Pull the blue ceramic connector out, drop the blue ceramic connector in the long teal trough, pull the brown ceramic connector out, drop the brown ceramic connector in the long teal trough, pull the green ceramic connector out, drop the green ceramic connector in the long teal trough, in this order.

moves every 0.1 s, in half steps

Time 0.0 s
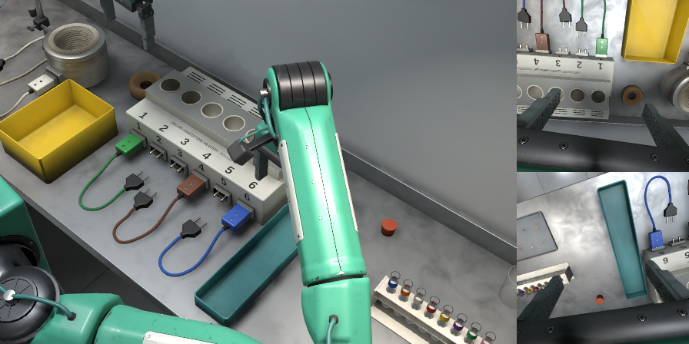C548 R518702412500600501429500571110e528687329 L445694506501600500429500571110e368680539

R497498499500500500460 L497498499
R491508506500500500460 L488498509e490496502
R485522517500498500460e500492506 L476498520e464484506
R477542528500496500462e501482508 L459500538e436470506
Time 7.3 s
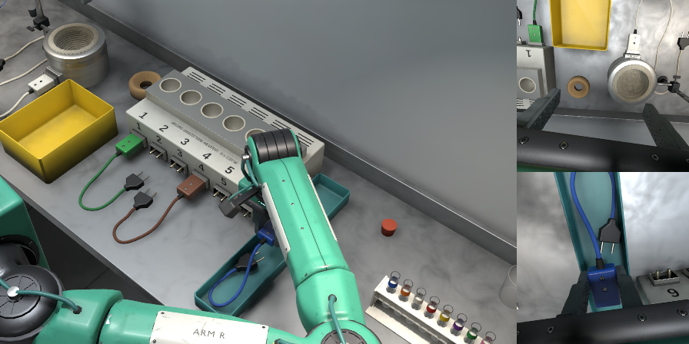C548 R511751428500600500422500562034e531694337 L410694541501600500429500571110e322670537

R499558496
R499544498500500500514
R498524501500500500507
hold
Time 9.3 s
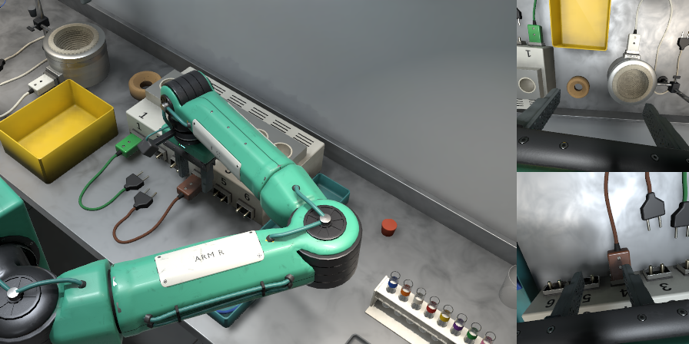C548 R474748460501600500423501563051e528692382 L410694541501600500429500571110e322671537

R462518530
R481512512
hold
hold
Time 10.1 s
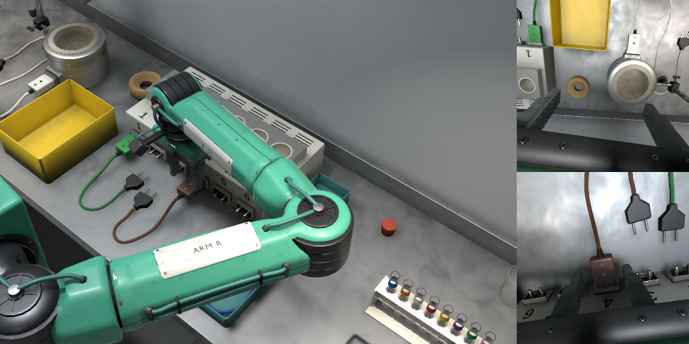C548 R471753463500600500423500564051e526694388 L409694541501600500429500571110e322670537

R499548496
R500542496
R501524497
hold
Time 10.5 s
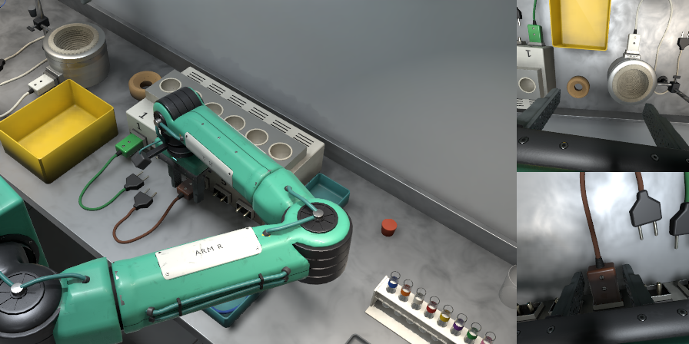C548 R471761463500600500423500564051e526699389 L410694541501600500429500571110e322670537

hold
R499498496500500500460
R499498496500500500460
R499498498500500500460
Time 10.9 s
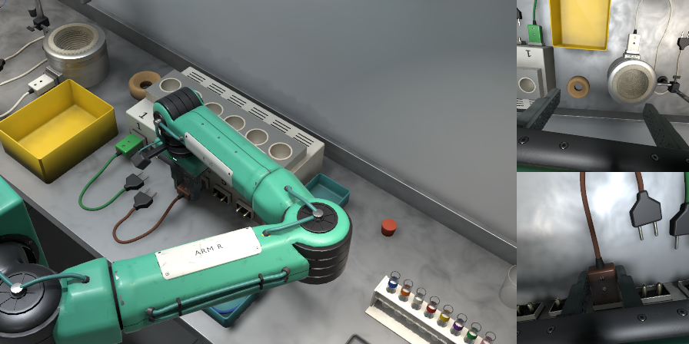C548 R471761463500600500423501564034e526699389 L410694541501600500429500571110e322670537

R499498498501500502490
R499498496501500502490
R490498487500500500490
R480498476
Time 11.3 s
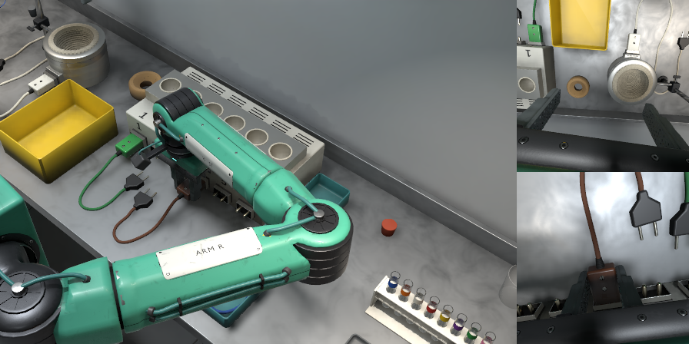C548 R471761463501600501423500564034e526699388 L410694542501600500429500571110e322670537

R470498462
R465498456
R478498470
hold
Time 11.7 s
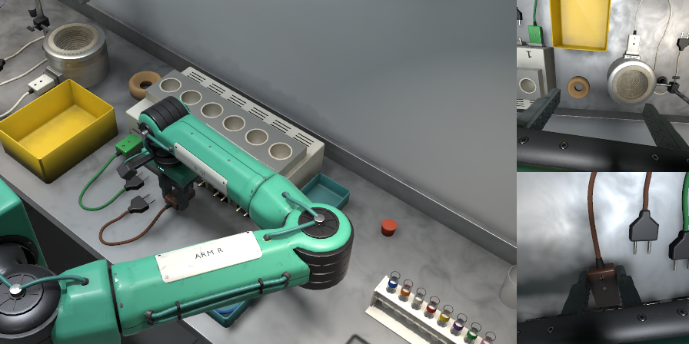C548 R465760457500600500423500564034e527699387 L409693541501600501429500571110e322670537

hold
hold
hold
R500474496
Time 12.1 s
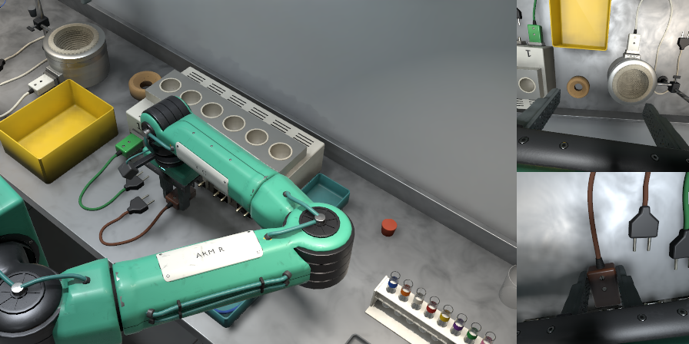C548 R466760457500600499423500564034e527699387 L410694541501600500429500571110e322670537

R505450496
R509424494
R510406494502498499500
R512396493e501442487
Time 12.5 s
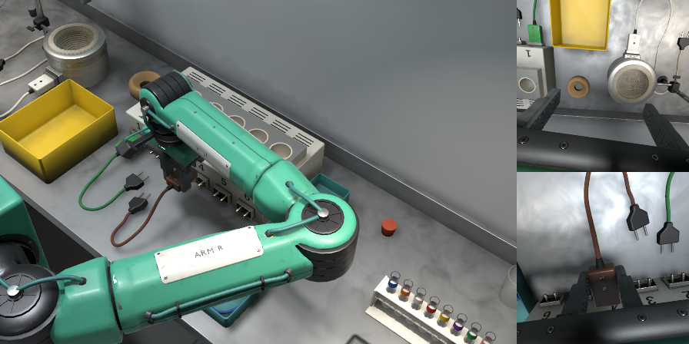C548 R468743456500600501423500563034e527692385 L410694541501600500429500571110e322670537

R514392492e500440485
R517390493e499444486
R520394492e498450484
R533398487500498500500e499454475
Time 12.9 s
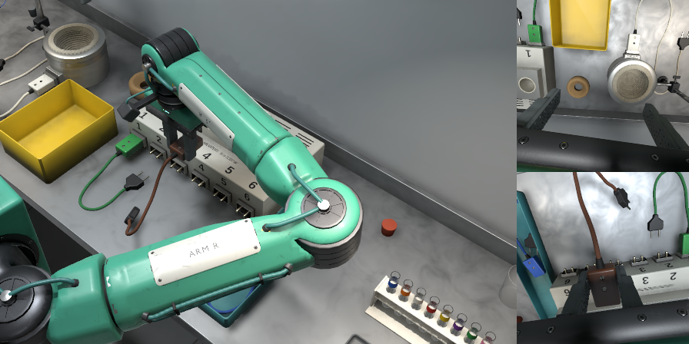C548 R472720455500600501422500563034e527679381 L410694541501600500429500571110e322670537

R547406482
R566418476
R579432471e502458439
R591452469e503468432
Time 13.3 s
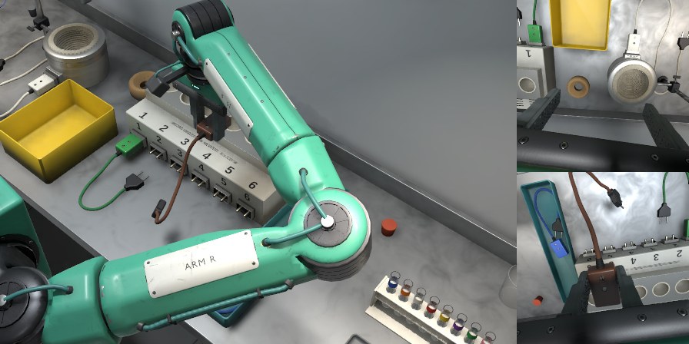C548 R487704450500600501422500563034e528671371 L410694541501600500429500571110e322670537

R596468466500500500500e507494435
R602486464e506500438
R602496464e502492439
R602500464e502502445
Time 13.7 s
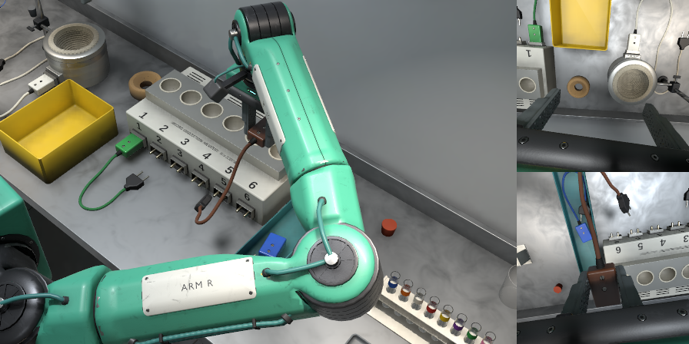C548 R509701443500600501422499562034e529669356 L410694541501600500429500571110e322670537

R600506465e504516455
R600518465e504524462
R595530467e504526466
R570556475e506534476
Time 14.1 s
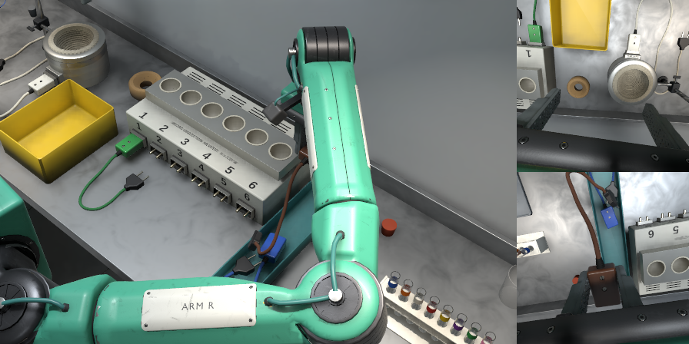C548 R530707436500600501422499563034e529673346 L410694541501600500429500571110e322670537

R540582486500500500500e506536483
R503596503503500503500
R477598518507500508500
R463596527509500512500
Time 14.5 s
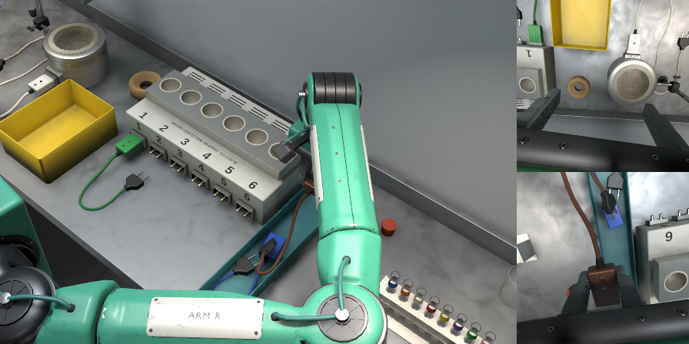C548 R530728438496600504422494562034e531682343 L410694541501600500429500571110e322670537

R460594529511500511500
R465596525510500509500
R474596517507500508500
R486586508
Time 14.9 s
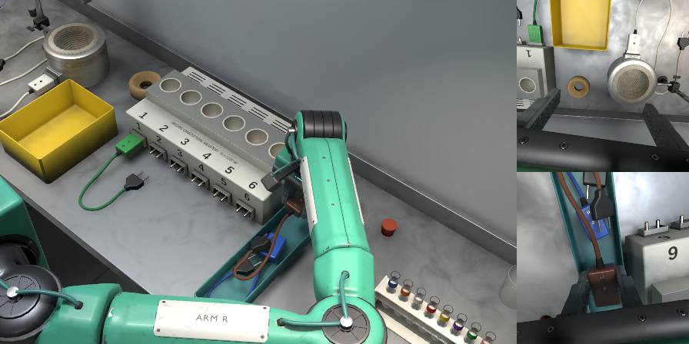C548 R524749443489599509423486562034e532692345 L410694541501600500429500571110e322670537

R496572500
R497556499
R499542498500500500514
R499522498500500500507
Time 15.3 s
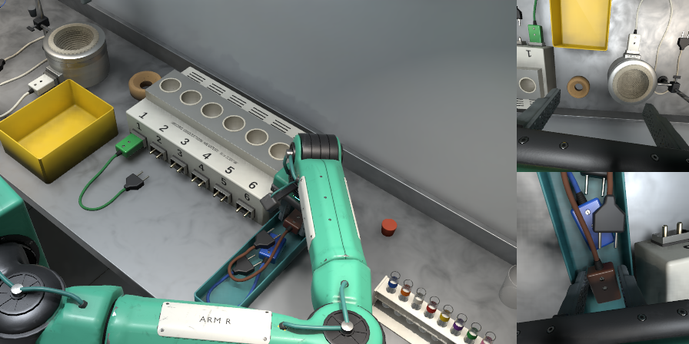C548 R524760443489599509422486562048e532698345 L410694541501600500429500571110e322670537

hold
hold
hold
hold
R499478498
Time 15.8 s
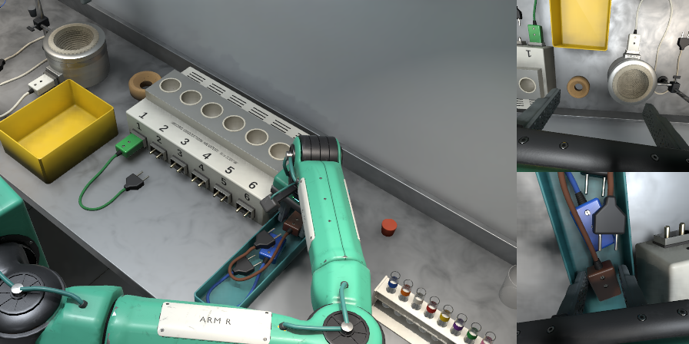C548 R524760443489599509423486562041e532698345 L410694541501600500429500571110e322670537

R497454497
R492428490
R481416484500500500510
R457420489
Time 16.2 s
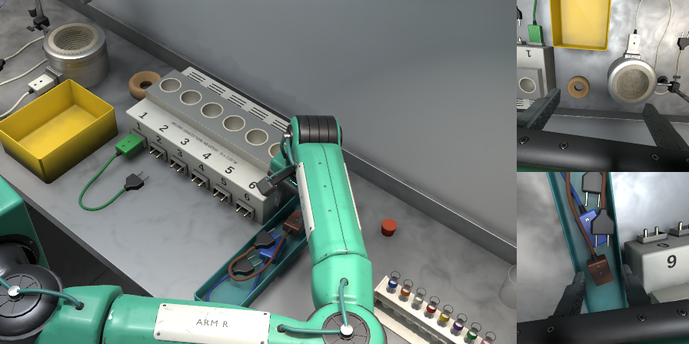C548 R521745441489599509423486562051e531694343 L410694541501600500429500571110e322670537

R434434502499500498500
R420460525499500496500e502472544
R412486543496500495500
R411500552496500495500
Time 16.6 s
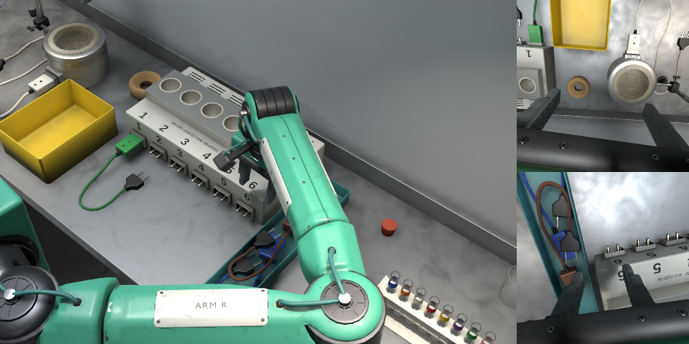C548 R503738448492599507422489562051e532688351 L410694541501600500429500571110e322670537

R412504556497502497500
R414504555497502497500
R414506553497500497500
R412506554499500496500e481490598
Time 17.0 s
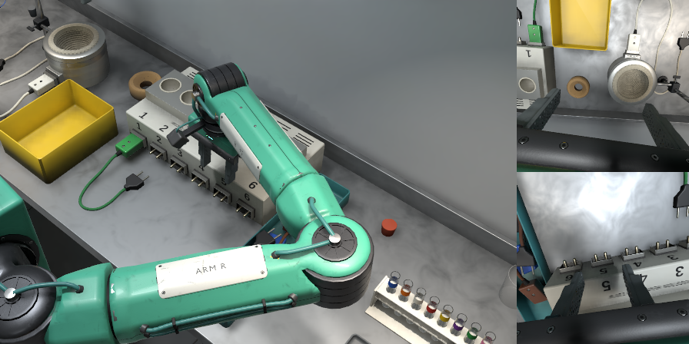C548 R484740460495600504423493563051e530687372 L410694541501600500429500571110e322670537

R414506553499500496500e474488598
R414504555499500496500
R414504555499500496500
R412508554496500495500
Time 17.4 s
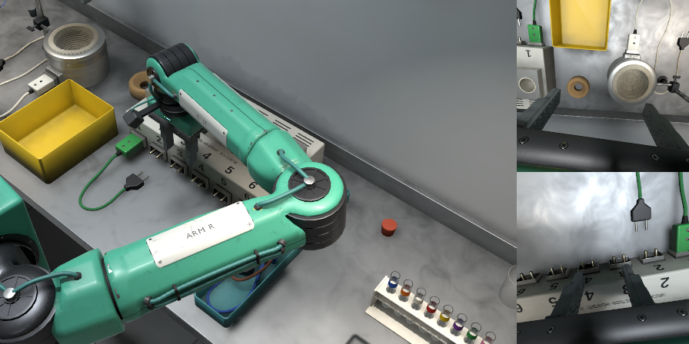C548 R466741472498600502423497563051e523685394 L410694541501600500429500571110e322670537

R415510553496502495500
R415514553
R417516552499500498500
R419522551e441508579
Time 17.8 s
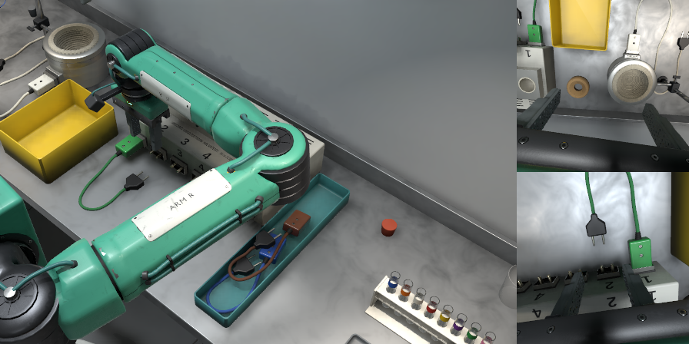C548 R447745485501600500423501564051e512686414 L410694541501600500429500571110e322670537

R424526547e442510570
R443524535
R461520522
R480510510
